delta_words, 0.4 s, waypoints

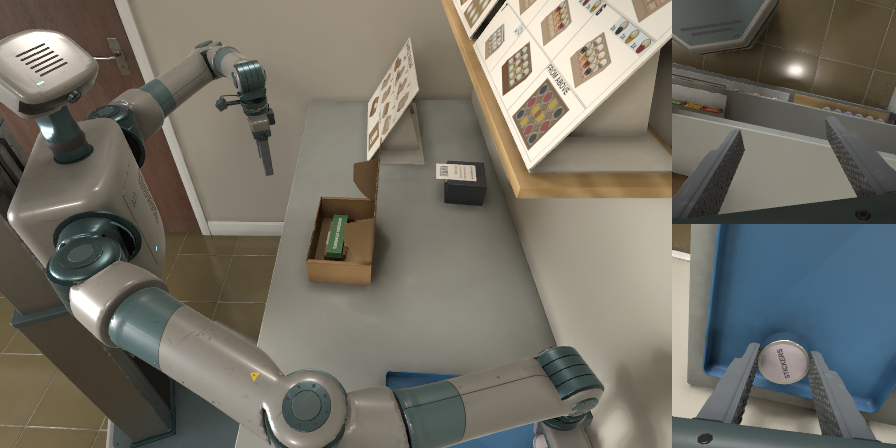R 328 801 263, 21 98 0, -3 0 100, 49. L -241 709 1020, 0 100 0, -30 0 95, 85. Base. Camera 845, -3 69 72, 100 5 0

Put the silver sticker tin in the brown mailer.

R left 67 up 71 away 49 cw 2 close 10 L left 1 up 1 tipaway 0 B500500500
